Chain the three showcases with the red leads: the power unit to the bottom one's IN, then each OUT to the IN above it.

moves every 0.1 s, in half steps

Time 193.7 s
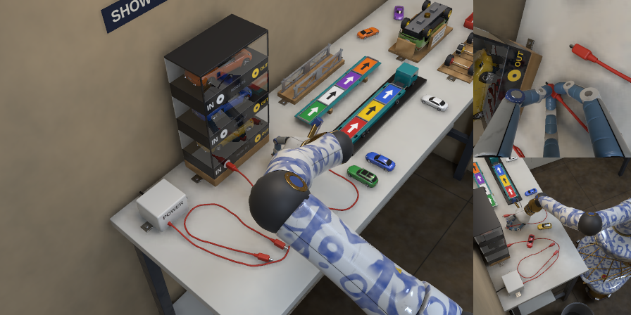C547 R515734465456570555544571445006t500492643i513505645m489504645e511652366

R500484500t500509495
R500480500t500507496
R499474498e499488492
R499472498i480493488m521492487
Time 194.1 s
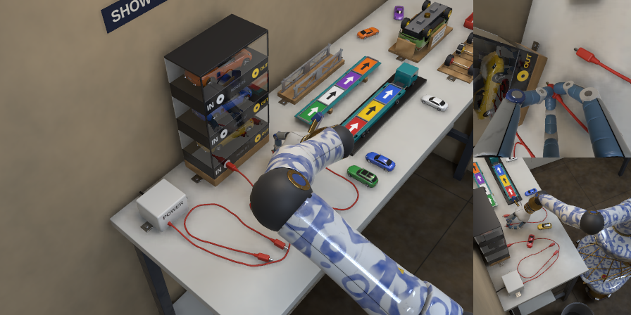C547 R515730465456570556544571445004t500494642i512504645m489503645e511649365

R500476500
R503486501m521493487
Rt500506497
hold
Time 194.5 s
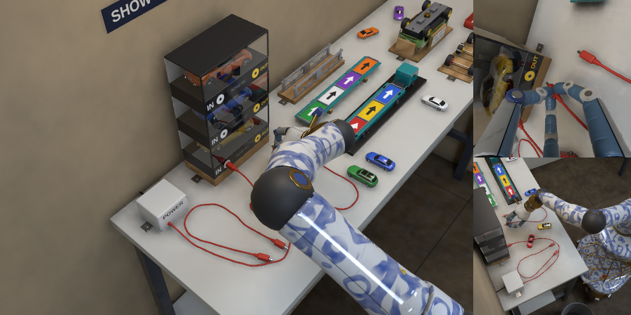C547 R515727465456570555544571445004t500494643i512504645m489503645e512647364

Ri479493488
R501498497500498500500
R509490490502490499500
R519484483503480501500i479494488
R519482483503474501500m522494487
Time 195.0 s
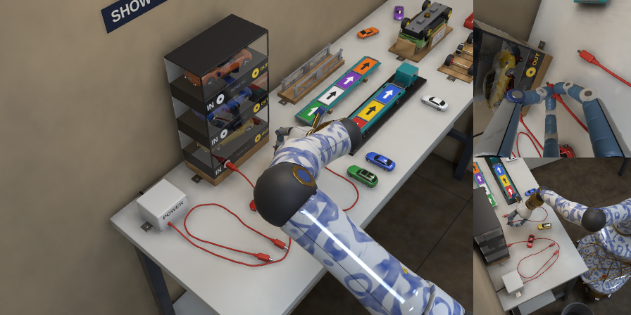C547 R517725463451570553548572449004t500494643i512504645m489503645e514645365

R509484490503474501500i479494487e517498519
R489494510503482501500
R471506527500490500500i478494487
R466508531500494500500
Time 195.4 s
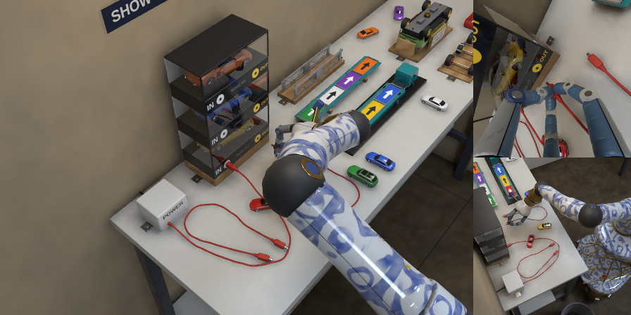C547 R515723465444569546554572457004t500494643i512504645m489504645e517647370

R471508527t500505497
R482504517
hold
hold
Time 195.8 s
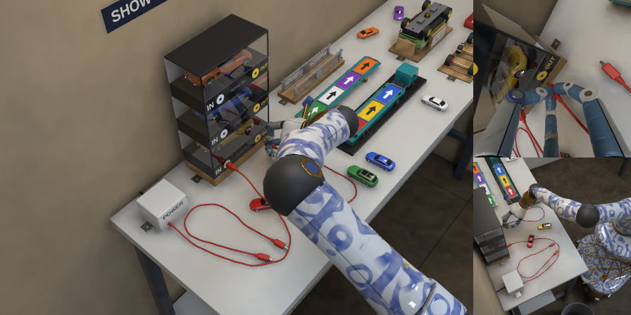C547 R511725468444569546555573458004t500494642i512504645m489504645e517649371

Rt500505498
R500500500m523494486
R494500506501500502500e497510503
R488502513i477494486
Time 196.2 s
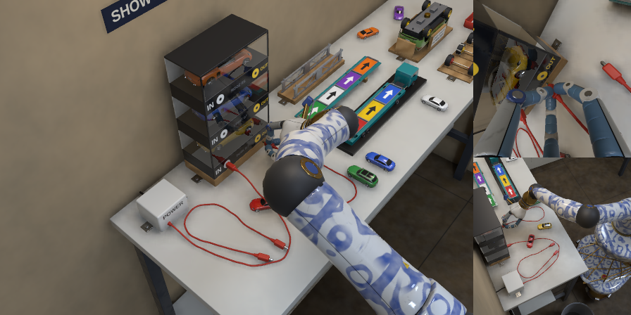C547 R510725469443568546554573458004t500494643i512504645m489504645e516650371

R488502513501500502500
R493498509
R494498506t500504498
R492500507m524494486
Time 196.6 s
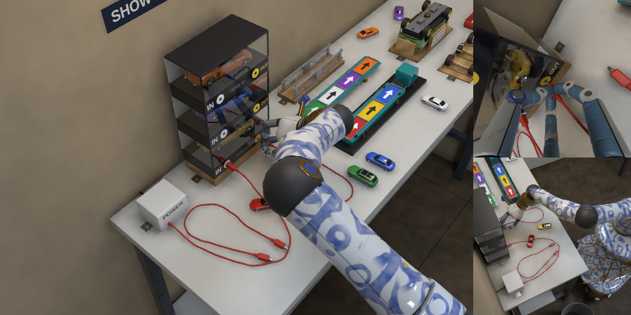C547 R508725471443568546554573458004t500494643i512505645m489504645e517651372

R492502507
R493502509m524494485
R489504510i477495487
R487504511i478495487m523494486
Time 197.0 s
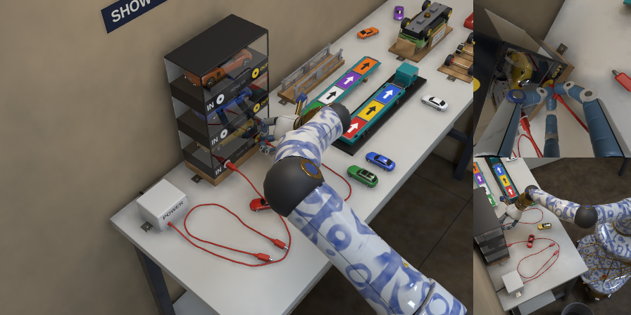C547 R506725472443568546553574458004t500494642i512506645m489505645e517651373

Rt500503499
Rt500502499
R495504504
hold
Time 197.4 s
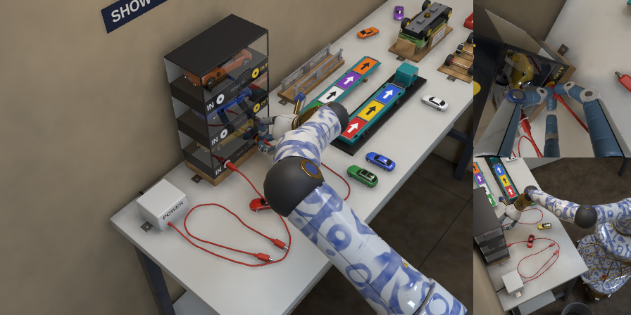C547 R505725473443568546553574458005t500494642i512506645m489505645e517652373

Ri483494491m517494490
R497502503t500501500i494498497m507498497
R499498503t500499500i501500500m500501500
R501498502i501501500m499501500
R502500499501500502500t500497500i501501500m499501500
R508500493507502508500t500497501i501501500m499501500
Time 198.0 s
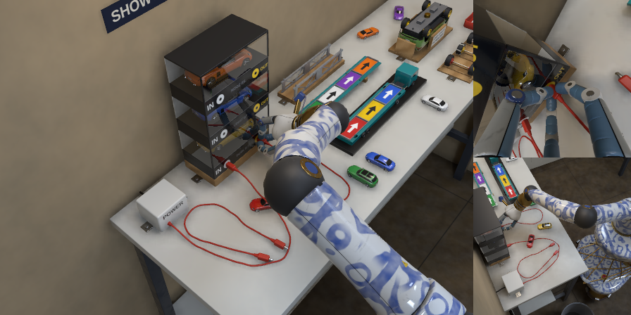C547 R506725473442567546553574459009t500493642i514507645m487506646e517651373

R516500486512506515500t500496501i503502500m498502500e496496495
R519500481515506518500t500497500m498502499e496498495
R518502483515506518500t500496501i502501500
R511500490510504511500t500494502i500501501m498501501
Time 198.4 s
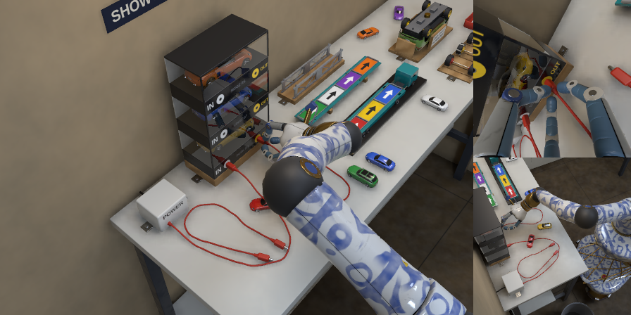C547 R509725470437555555541584464015t500489643i517508645m485508645e517651372

Rt500493503i500501501m498501501
Rt500494502m499501501
Rm499501500
R501500502t500498501
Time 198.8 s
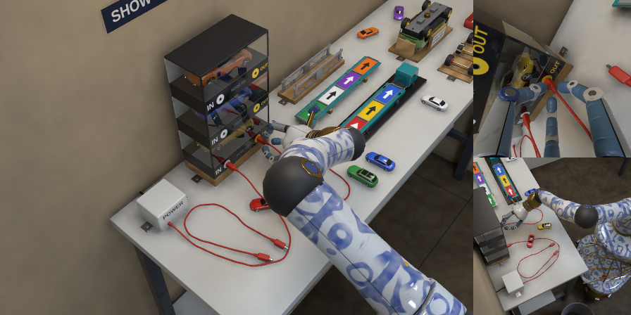C547 R510724469436553556540585466021t500482646i517509646m483509646e517650372

R498500505498500501500t500498501
R494502508i501501500
R496502508
hold
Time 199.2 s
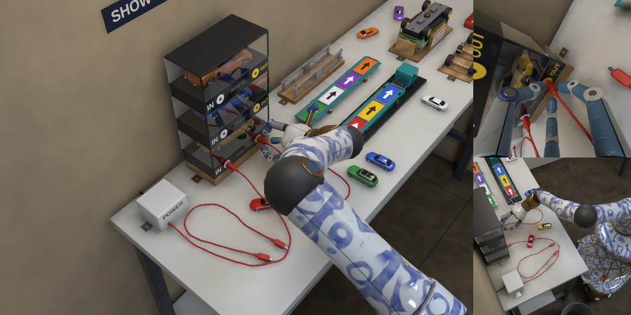C547 R509725471436553556540585465023t500480647i517510646m483510646e517651373

R500498500
Rt500503500i498499500m502499500
Rt500505500i496498500m504498500
Rt500505500
Rt500505500i496498500m504498500
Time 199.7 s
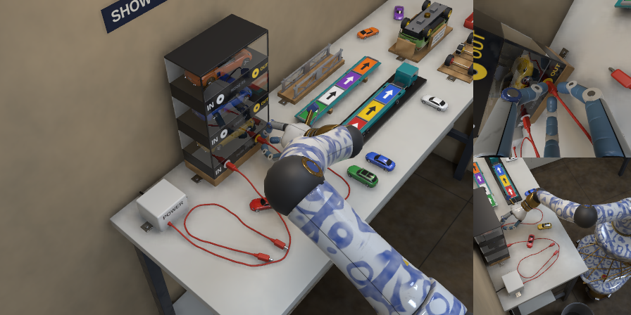C547 R509725471436553556540585465017t500484647i515509646m485508646e517651373

Rt500505500i496498500m504498500
Rt500505500i496498500m504498500
Rt500505500i496497500m504498500
Rt500505500i496497500m501500500
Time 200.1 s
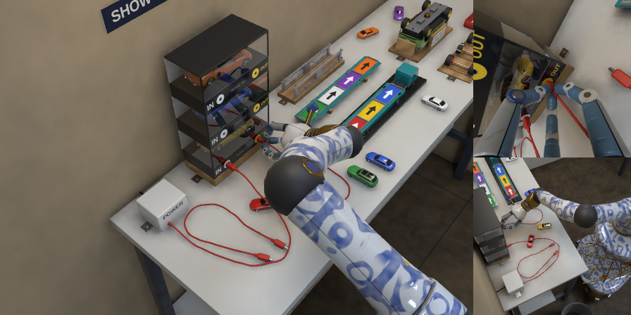C547 R509725471436553556540585465008t500490647i511506647m489506647e517651373

R500500500t500505500i496497500m500501500
Rt500504500i495497500
Rt500504497i494497496m507496496
R496500501t500505496i492496495m510494495
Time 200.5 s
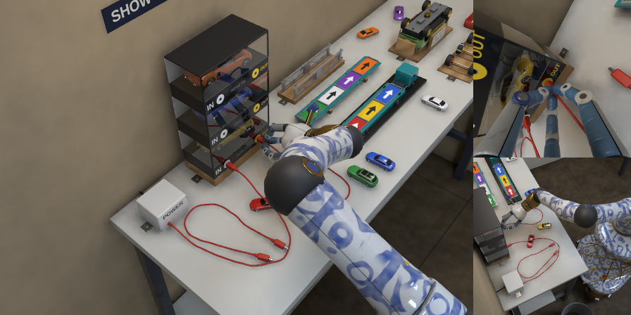C547 R509725471436553556540585465003t500494647i508505647m488507647e517651373

R494498500t500504497i494496495
R492498503t500502499m508496496
R491498505500500500500t500502499
R490498508
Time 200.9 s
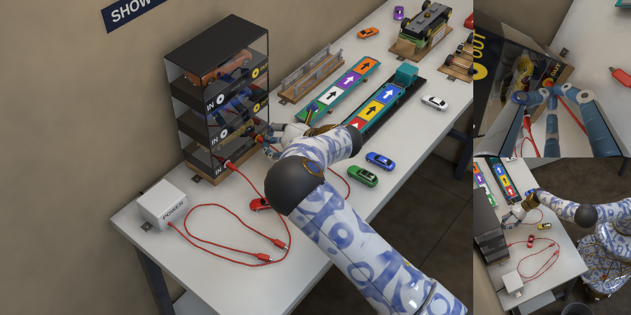C547 R508724471436553556540585464001t500496645i509505646m490506646e517651373

R488498508
hold
hold
hold
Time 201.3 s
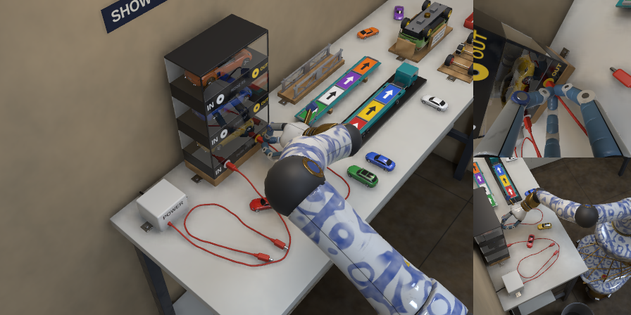C547 R508724471437554556540584464002t500497644i509506646m490507646e517650373

R495500504t500499500i495496497m506495497
R498500501t500493501i501499499m501498499
R500500500t500485502i507503500m495502500
R499500498t500484502i509504501m493504501
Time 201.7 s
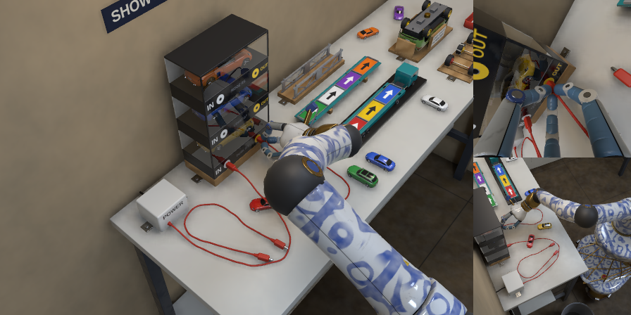C547 R508724471436553556540585465011t500487646i512507646m488507646e517650373

R503500497t500489501i509505501m492505501
R506496494i505503500m495503500
R514482487499502498500i502501500m498501500e499488492
R526464478497502497500e500474481
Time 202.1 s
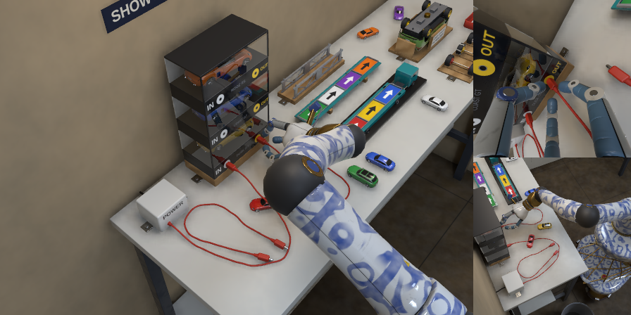C547 R511722468437554556540584464025t500480646i518510646m482511646e517649371

R542448475494504496500e507458478
R555442477494506494500e514450478
R569448486490508491500e521456486
R581462495487510488500e523470498
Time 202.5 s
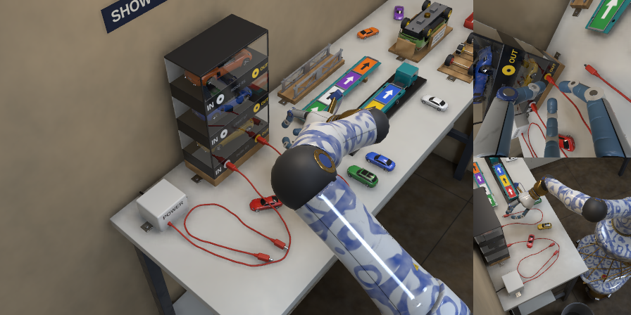C547 R524710465443561556543579457026t500479646i518510647m482511647e520639367

R585494502485512486500e520492514
R579524507485512488500e516512528
R544552517490508491500e507532533
R510566524494504494500e498544532
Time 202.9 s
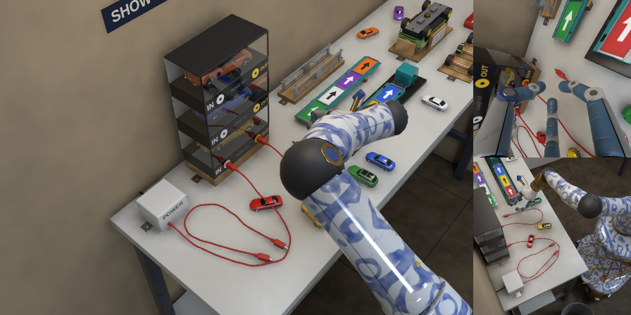C547 R538718467452570554546572447026t500479646i518510647m482511647e523641372

R493556523
R489538518499502498500
R493518509
R496506501
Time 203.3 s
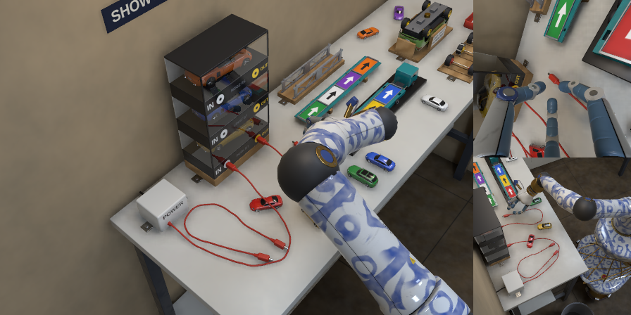C547 R536725471454571553546571446026t500479646i518510647m482511647e523647376

hold
hold
R486510515
R476522529500498500500
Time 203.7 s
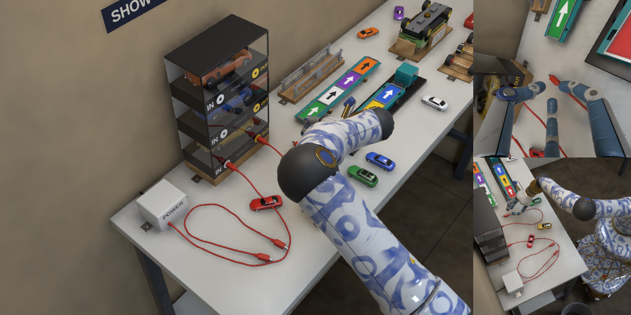C547 R534727473454571553546571446026t500479646i518510647m482511647e522648377

R478526527
R485522518e495526510
R489518512
R493520509502500499500
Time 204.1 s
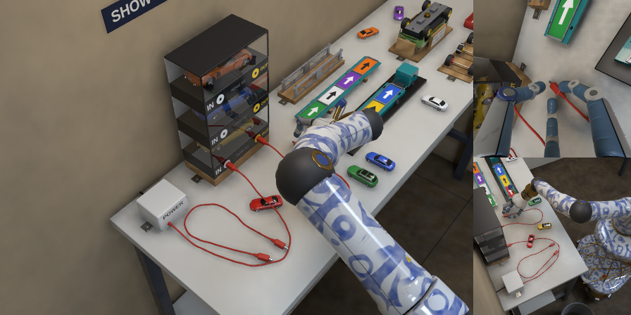C547 R530732477453571553546571446026t500479646i518510647m482511647e522653379

R496518506
R497516503t500502500i497499500m502498500
R499512503t500505500i495498500m504497500
R498506501m504498500
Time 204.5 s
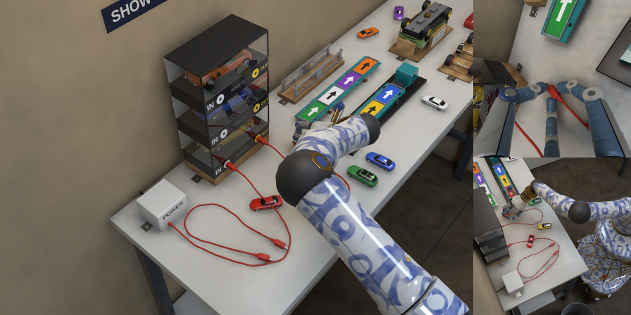C547 R530735477454571553547571447019t500482646i515508646m484508646e522656380

R498504501t500505500i496498500m504499500
R500504500t500505500i496499500m504499500
Rt500501499i498500499m502500499
Rt500505497i492497496m508497496
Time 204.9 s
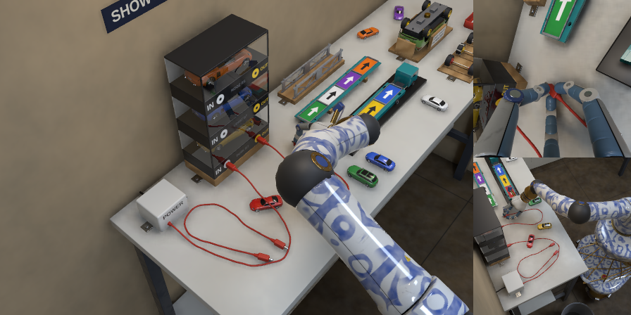C547 R530735477454571553547571447012t500487646i513506646m486506646e522656380

R500496500t500510494i485493491m516493491
R500490500t500514492i480490487m520491487
R500486500
R500486500t500507496i480492488m519492488
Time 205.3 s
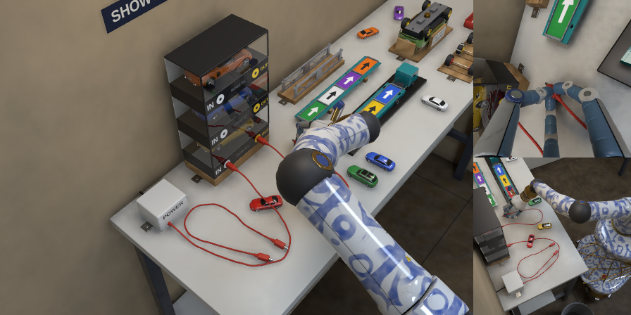C547 R530733477454571553547571447005t500493642i512503645m488503645e522655380

R500480500t500506497i480493488m519493488
R499472498e497490492
R499472498m520493488
R500476500
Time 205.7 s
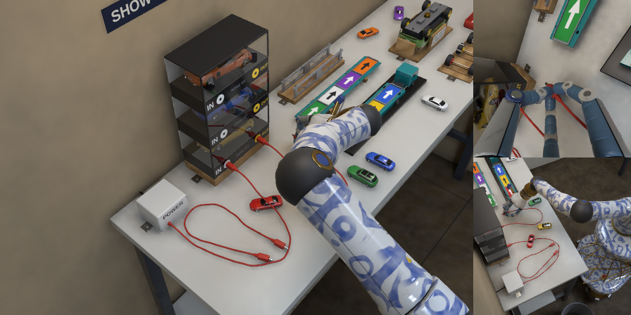C547 R530728477454571553547571447005t500493642i511503645m488503645e522652379

R503486501m520494488
hold
R500500500i479494487
Rt500505497
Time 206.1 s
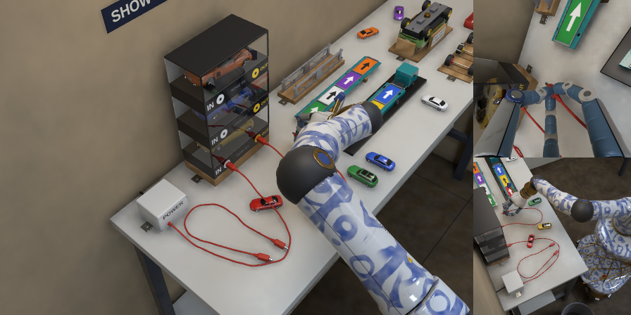C547 R530727477454571553547571447005t500493642i511503645m488503645e522651378

R499494498
R495472491500498500500
R488448483m521494488
R480426473501496502500i479494487e491454463
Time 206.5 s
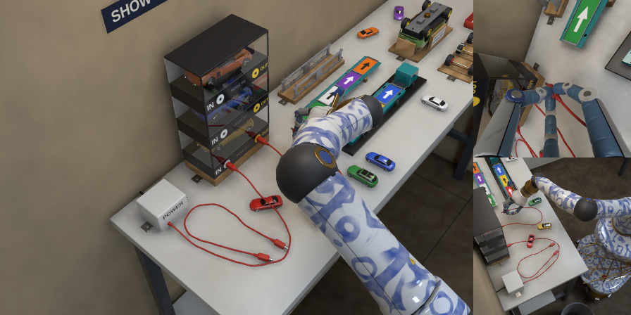C547 R528719475453570553547571448005t500493642i511504645m488504645e522647375

R472416461501494502500e489448449
R461426444503492501500m521495487e484446436
R450444429503492501500i479495487e478450425
R442460418501492502500i478495487e478454419
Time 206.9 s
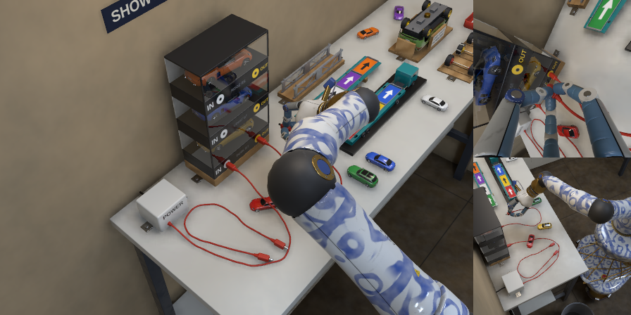C547 R519704461449569552549573452005t500493642i511504645m488504645e518635361

R441470415501492502500e483458415
R441472415501490502500t500504498e487462414
R441474421501490502500m522495487e492468416
R442482442e494478434
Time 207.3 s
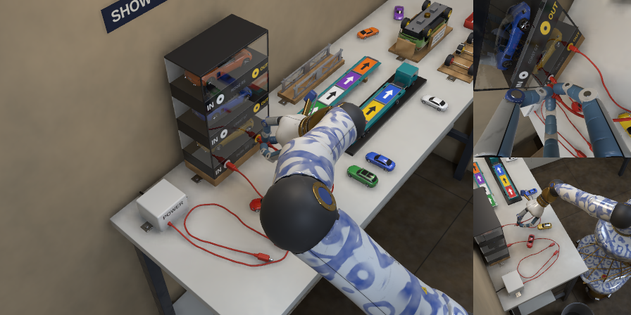C547 R506698443445567550551574456005t500493642i511504645m488504645e515627342

R445490468500494500500e492492458
R451498498e489508487
R457506521i477495486e486518509
R464508530e488520519
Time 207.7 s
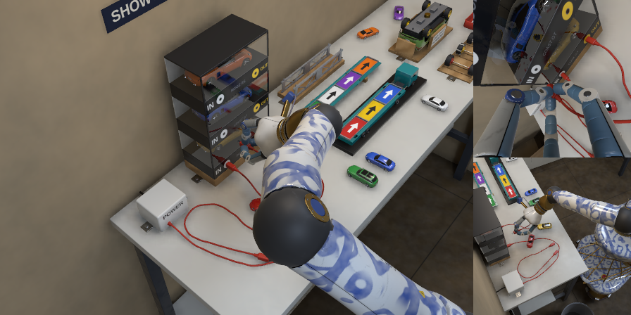C547 R495698444445568549552574457005t500493642i511504645m488504645e513628338

R469508528e489518518
R482504515501500502500t500503499e493512511
hold
hold
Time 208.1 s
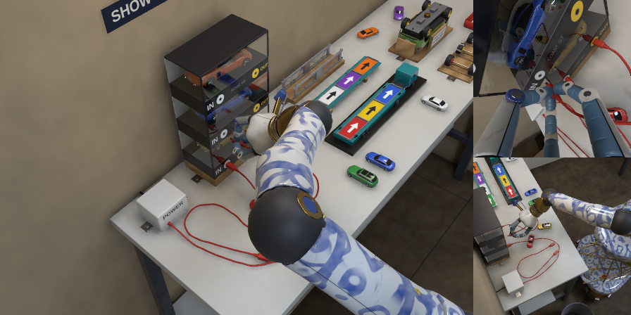C547 R492699446444567549551574457005t500493643i511504645m488504645e511630340

Rm523495486
R500500500
R498500505
R489498512499498498500
R486498515i477496486
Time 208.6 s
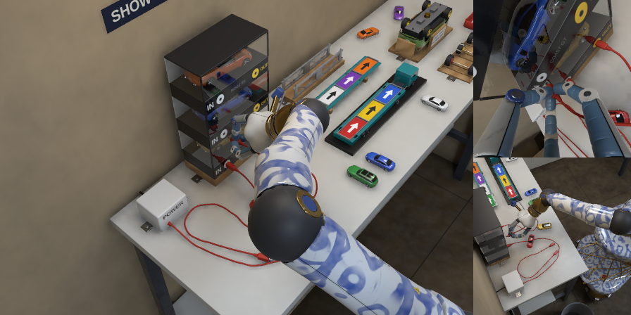C547 R490699448444568548552574457005t500493643i511504645m488504645e511631341

R489498512497498499500
R491498510t500502499
R492500507m523496487
R492500507
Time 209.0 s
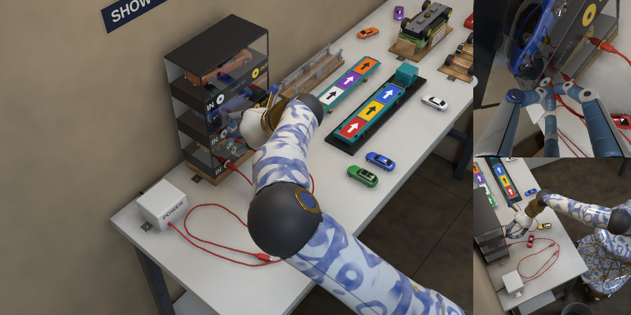C547 R488698450444568547553573457005t500493643i511504645m488504645e511632344

R492500507
R489504510m522496487
R485504512
R486504509t500501500
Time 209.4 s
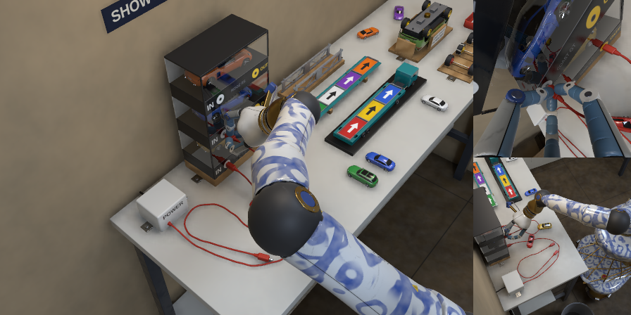C547 R487698451444568547553573457005t500495641i511506645m489507645e511633345

Rt500500501
R490504508t500499501
hold
hold
hold
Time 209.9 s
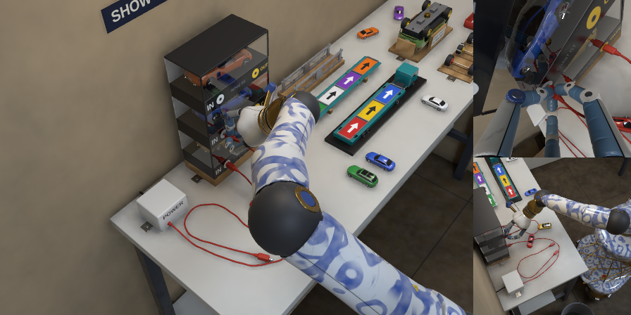C547 R487698451444569547553573457005t500495642i511507645m488507645e511633345

R495502504i488496494m512496494
R499498503t500501500i499500500m501500500
R499498503t500499500i501501500m499501500
R500500500503500501500t500498500i501501500m499501500
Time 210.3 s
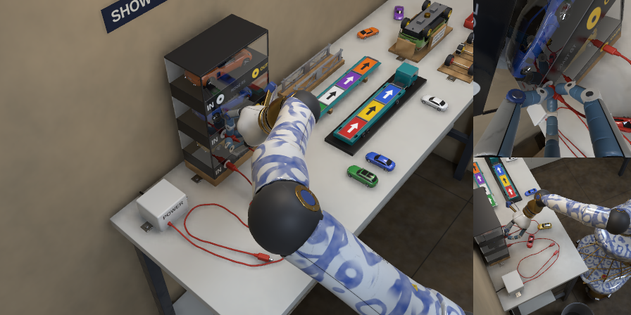C547 R487698451444568547553573457008t500494642i513507645m486508645e511633345

R506500494507502508500t500497500i501501499m499501499e499498490
R514500485514504516500t500497500i502501500m499501500e500492483
R518500479517504519500t500497500i502502500m498502500e500490483
R518500479515504518500m499501500e500494487
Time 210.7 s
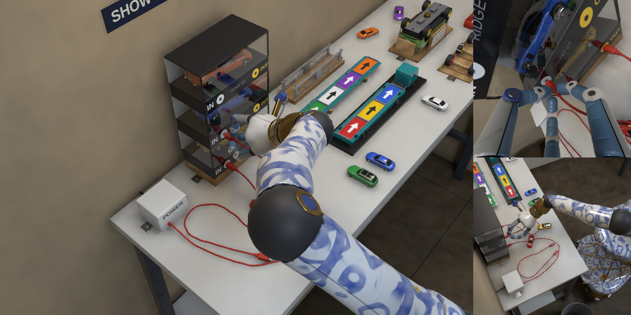C547 R490698448438556554543583463013t500491642i515509645m485509645e511631342

R511500488508502512500t500494503m499501501
R503500497503500503500t500492503i502501501m499500501
Rt500492503m498501501
Rt500494502
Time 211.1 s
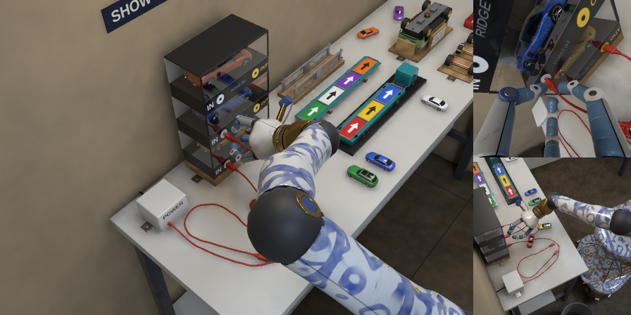C547 R491698447436553556540585465021t500483645i517510646m484510646e511631341

R501500502
R500502506t500498501
R497504510
hold
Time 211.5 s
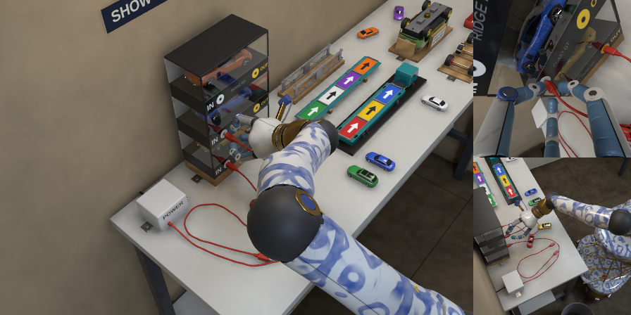C547 R491699449436553556540585465024t500480646i517510646m483510646e511631342

hold
Rt500502500i498499500m501499500
Rt500504500i497498500m503498500
Rt500504500
Rt500504500i496498500m503498500
